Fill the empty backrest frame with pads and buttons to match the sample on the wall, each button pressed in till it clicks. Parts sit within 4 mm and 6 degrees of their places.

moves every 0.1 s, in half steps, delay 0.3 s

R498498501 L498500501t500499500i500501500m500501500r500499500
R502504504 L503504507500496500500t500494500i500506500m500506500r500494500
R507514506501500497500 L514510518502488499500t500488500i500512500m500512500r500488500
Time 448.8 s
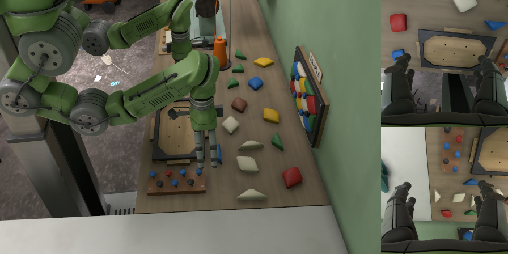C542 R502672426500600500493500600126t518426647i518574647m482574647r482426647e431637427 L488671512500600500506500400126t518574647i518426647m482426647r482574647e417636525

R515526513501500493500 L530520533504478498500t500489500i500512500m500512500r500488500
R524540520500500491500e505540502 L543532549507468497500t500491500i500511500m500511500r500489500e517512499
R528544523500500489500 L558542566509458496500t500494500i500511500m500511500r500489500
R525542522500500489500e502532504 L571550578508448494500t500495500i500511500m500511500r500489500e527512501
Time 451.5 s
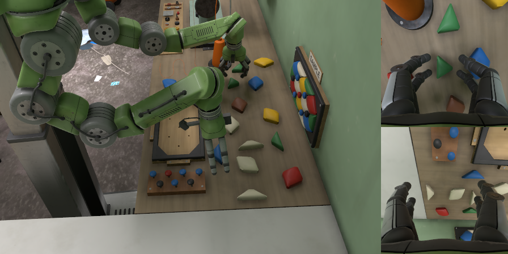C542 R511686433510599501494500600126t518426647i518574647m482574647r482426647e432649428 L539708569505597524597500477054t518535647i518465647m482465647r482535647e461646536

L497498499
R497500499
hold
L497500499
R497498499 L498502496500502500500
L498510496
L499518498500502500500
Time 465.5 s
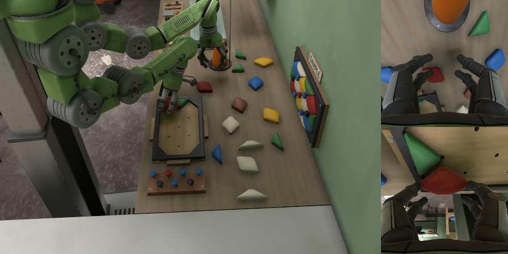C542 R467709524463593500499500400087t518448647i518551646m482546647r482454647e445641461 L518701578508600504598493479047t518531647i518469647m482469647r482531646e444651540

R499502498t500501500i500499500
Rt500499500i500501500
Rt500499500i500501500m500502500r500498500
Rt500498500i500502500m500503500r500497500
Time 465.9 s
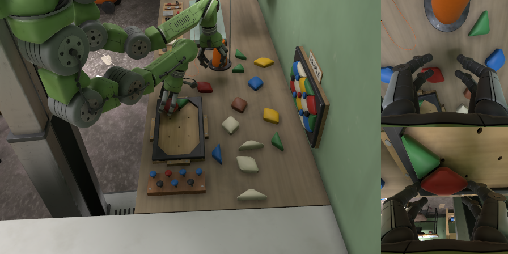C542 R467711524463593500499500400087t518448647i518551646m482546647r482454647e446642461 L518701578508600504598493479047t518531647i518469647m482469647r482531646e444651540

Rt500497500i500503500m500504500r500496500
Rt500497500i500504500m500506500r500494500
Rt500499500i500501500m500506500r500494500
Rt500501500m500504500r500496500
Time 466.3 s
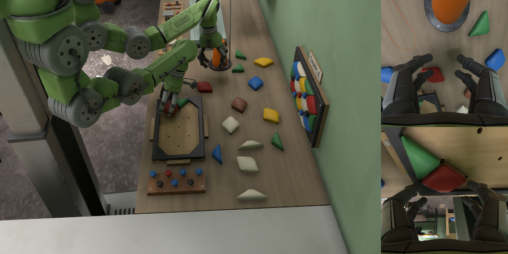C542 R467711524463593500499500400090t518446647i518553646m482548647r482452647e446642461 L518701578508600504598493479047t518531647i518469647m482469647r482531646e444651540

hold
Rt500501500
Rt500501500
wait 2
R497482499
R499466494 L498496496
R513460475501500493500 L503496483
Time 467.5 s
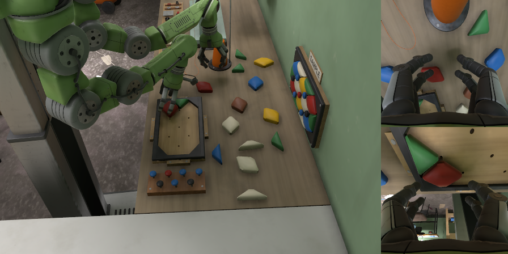C542 R468705522465594501499501400092t518446647i518554646m482553647r482447647e444640459 L518701576508600504598493479047t518531647i518469647m482469647r482531646e444651540

R561496396500506471500 L525496437
R562498398499506472500 L517498453
R559498402499504474500e466518452 L508500473e504498494
R550500415500504476500 L501500488
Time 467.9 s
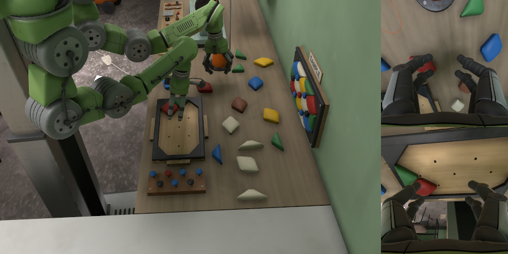C542 R480701503482598504495503400092t518446647i518554646m482553647r482447647e438641445 L524701563509600503598492479047t518531647i518469647m482469647r482531646e446652536

R538500433500504480500 L498498496
R526500454499502487500
R514500472499502492500
R507500486
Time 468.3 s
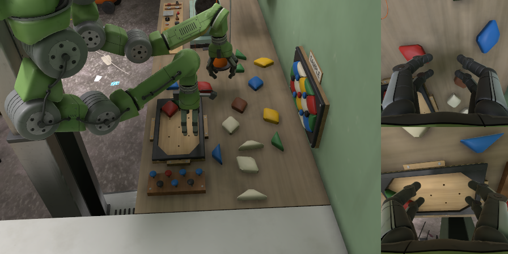C542 R494701483501600506492506401092t518446647i518554646m482553647r482447647e430644434 L526701557509600503598492480047t518531647i518469647m482469647r482531646e447652535

hold
hold
hold
hold
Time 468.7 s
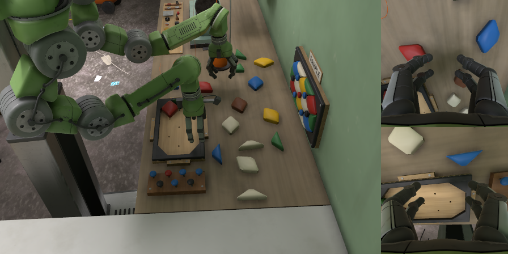C542 R498700476508599506490507401092t518446647i518554646m482553647r482447647e428645431 L526701557509600503598491480047t518531647i518469647m482469647r482531646e447652535

hold
hold
R498500501
hold
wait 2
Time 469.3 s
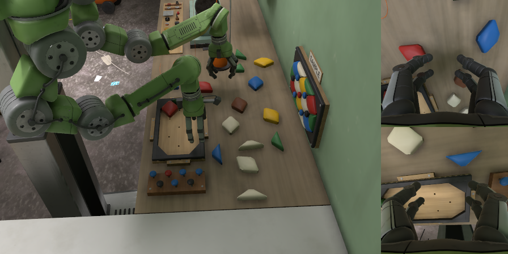C542 R498701476508600505490506401092t518446647i518554646m482553647r482447647e428645431 L526701557509600503597491480047t518531647i518469647m482469647r482531646e447652535

B503502499
B513508496
B526515491
B537521487
B543525485
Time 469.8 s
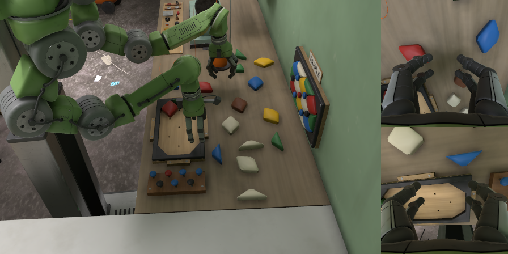C542 R498701476508599506490506401092t518446647i518554646m482553647r482447647e428645431 L526700557510600503597491479047t518531647i518469647m482469647r482531646e447652535

B545527484
B542525485
B535520488
R489494494 B524513492
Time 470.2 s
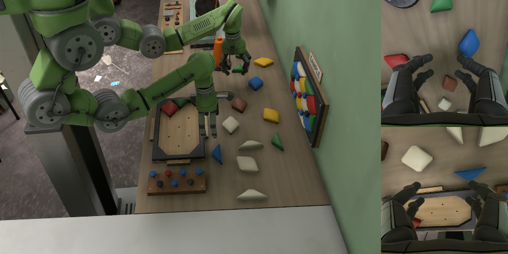C542 R512701482509599505487506401092t518446647i518554646m482553647r482447647e441645440 L543700561510599503597491476047t518531647i518469647m482469647r482531646e464652542

B510506496
hold
hold
hold
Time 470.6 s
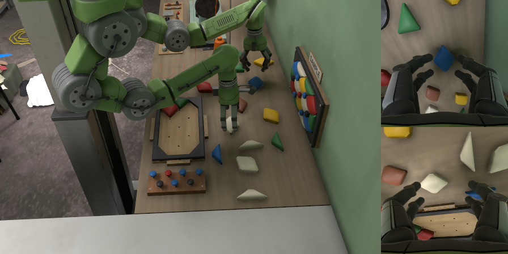C542 R528701488508600505483506402092t518446647i518554646m482553647r482447647e454645448 L563701567509600502596492472047t518531647i518469647m482469647r482531646e480652550

hold
hold
hold
hold
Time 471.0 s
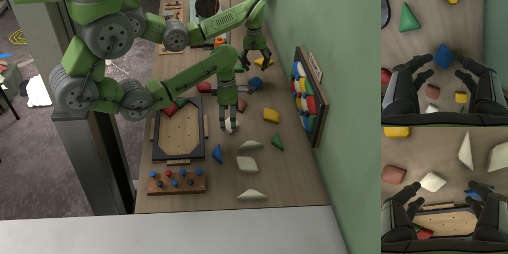C542 R526700487509599505483506402092t518446647i518554646m482553647r482447647e454645448 L561700565510599502596491472047t518531647i518469647m482469647r482531646e481652550

hold
L495504498507496501500t500502500i500498500m500498500r500502500
L499514498514492502500t500507500i500492500m500492500r500508500
L501524497521488504500t500513500i500487500m500487500r500513500
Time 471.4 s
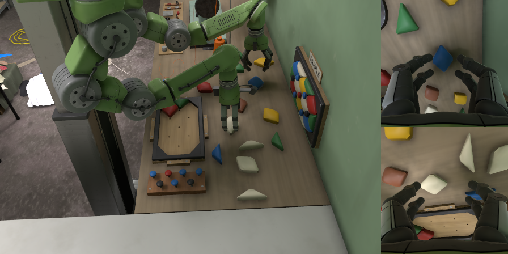C542 R528701488508600505483506402092t518446647i518554646m482553647r482447647e454645448 L563701566509600502596492472047t518531647i518469647m482469647r482531646e481652550

R502500499 L501528497524486505500i500488500m500488500r500512500
L499522498521488504500
L499512498515492500500
L497506499508496499500
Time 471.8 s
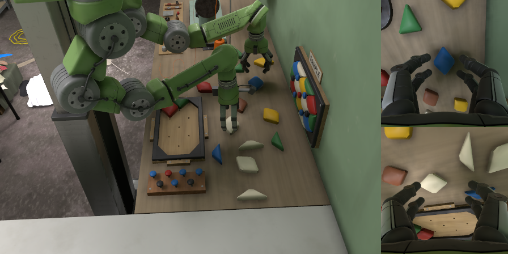C542 R528701488509600505483506402092t518446647i518554646m482553647r482447647e454645448 L562704566507599512597496477060t518538647i518463647m482463647r482537647e482652548

hold
L497500499
hold
L497500499501500502500
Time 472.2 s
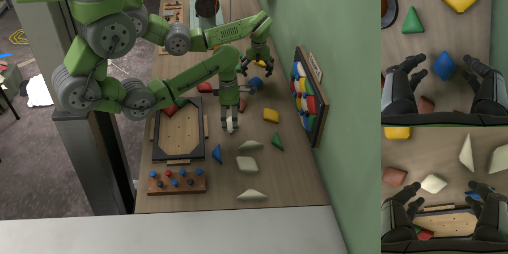C542 R528701488509600505483506402092t518446647i518554646m482553647r482447647e454645448 L562707566505597524599499483073t518544647i518455647m482455647r482545647e482653546

hold
hold
L499510498
L500524500499498498500
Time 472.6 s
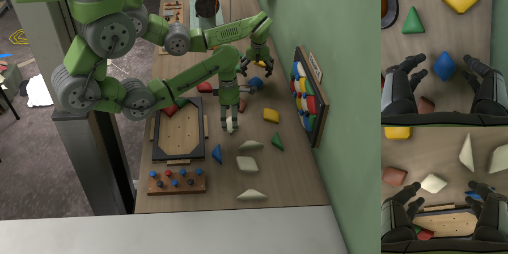C542 R528701488509600505483506402092t518446647i518554646m482553647r482447647e454645448 L562708566504597524599500483073t518545647i518455647m482455647r482545646e483653546

L500534500
L500534500t500497500i500503500m500502500r500497500
L499526498t500495500i500505500m500504500r500495500
L497518499r500495500
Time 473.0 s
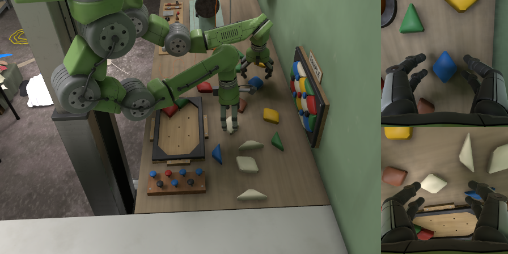C542 R528701488509600505483506402092t518446647i518554646m482553647r482447647e454645448 L562711566504597524599500484073t518545647i518455647m482455647r482545646e483654546

Lt500495500i500505500m500505500r500495500
L498500501t500496500i500505500m500505500r500495500
Lt500499500i500501500m500501500r500499500
Lt500497499i500505499m500506499r500494499
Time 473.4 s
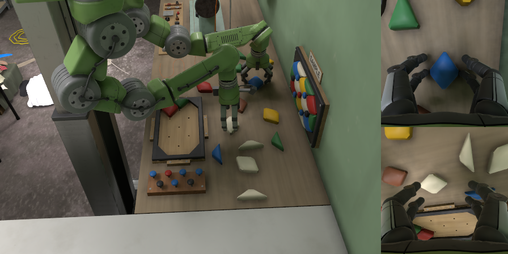C542 R528701488509600505483506402092t518446647i518554646m482553647r482447647e454645448 L562717566504597524599500484066t518541647i518459647m482458647r482541646e483656546

Lt500495499i500507499m500508499r500492499
Lt500494499i500508499m500509499r500491499
Lt500503501i500497501m500501500r500500501
L497488499t500505501i500494501
